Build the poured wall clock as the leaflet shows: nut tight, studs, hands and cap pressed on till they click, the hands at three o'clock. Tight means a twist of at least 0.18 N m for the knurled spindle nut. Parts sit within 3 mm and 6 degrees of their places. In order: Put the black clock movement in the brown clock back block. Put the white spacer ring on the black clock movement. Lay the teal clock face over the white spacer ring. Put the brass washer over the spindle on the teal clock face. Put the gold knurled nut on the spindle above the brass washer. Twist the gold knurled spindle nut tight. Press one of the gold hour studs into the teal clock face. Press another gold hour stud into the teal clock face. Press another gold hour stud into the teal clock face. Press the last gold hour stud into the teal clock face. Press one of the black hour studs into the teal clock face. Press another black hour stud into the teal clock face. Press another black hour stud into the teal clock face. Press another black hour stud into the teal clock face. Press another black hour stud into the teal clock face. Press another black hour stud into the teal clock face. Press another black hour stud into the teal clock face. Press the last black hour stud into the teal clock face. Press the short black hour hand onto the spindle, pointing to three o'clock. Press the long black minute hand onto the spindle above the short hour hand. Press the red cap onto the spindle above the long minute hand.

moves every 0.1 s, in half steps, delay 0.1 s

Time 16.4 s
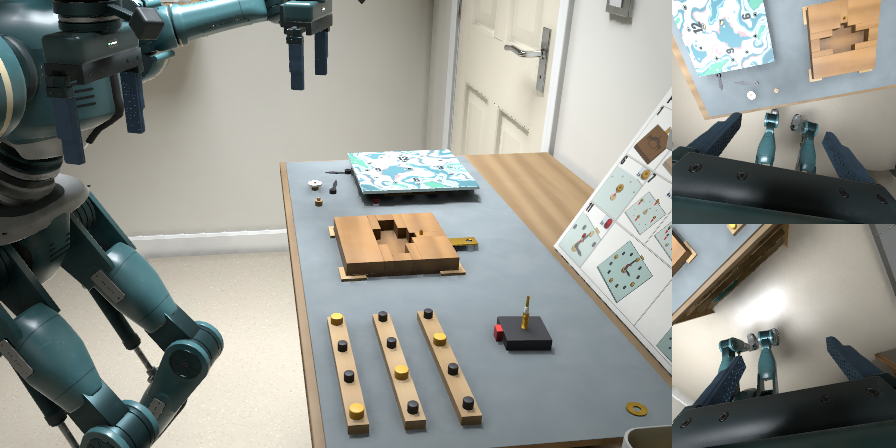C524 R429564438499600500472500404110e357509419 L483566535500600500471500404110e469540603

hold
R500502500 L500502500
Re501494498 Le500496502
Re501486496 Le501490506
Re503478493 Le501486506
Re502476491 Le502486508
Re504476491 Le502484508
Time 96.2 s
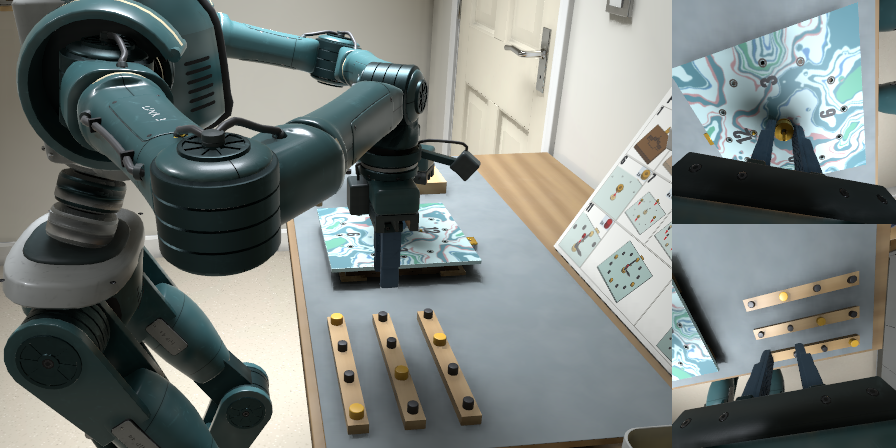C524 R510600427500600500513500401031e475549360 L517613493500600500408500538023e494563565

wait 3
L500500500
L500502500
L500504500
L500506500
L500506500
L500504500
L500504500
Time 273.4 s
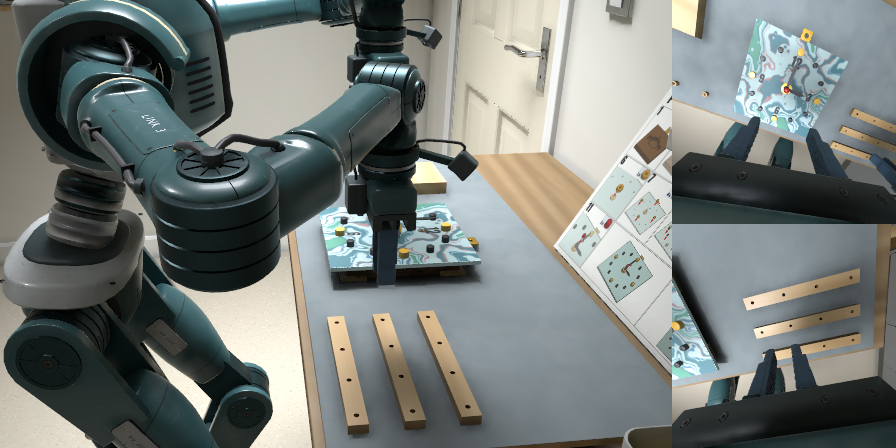C524 R509600427500600500512500401021e475552360 L510578492500600500526500404064e496536565

hold
hold
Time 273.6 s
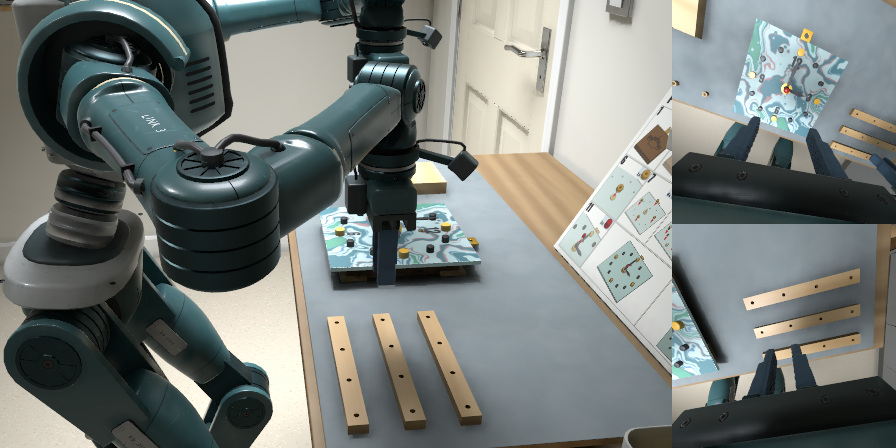C524 R509600427500600500512500401021e475552360 L510578492500600500526500404064e496536565

done
